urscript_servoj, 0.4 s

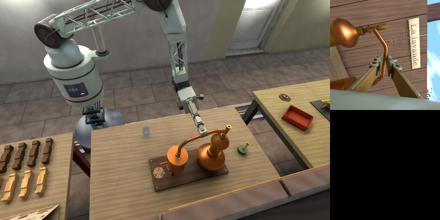R joints -61 62 106 62 -88 -81, 720 638 380, 100 -2 5, -6 -33 94, 15. Torso joints 223. Base. Camera 1067 343 1027, -60 19 -78, 24 97 5
servoj([-1.0702, 1.0866, 1.8526, 1.0869, -1.5314, -1.4162])
rq_move(234)
set_torso([0.223])
set_base([0.000, 0.000, 0.0000])

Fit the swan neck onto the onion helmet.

servoj([-1.0699, 1.1016, 1.8473, 1.0854, -1.5381, -1.4082])
rq_move(242)
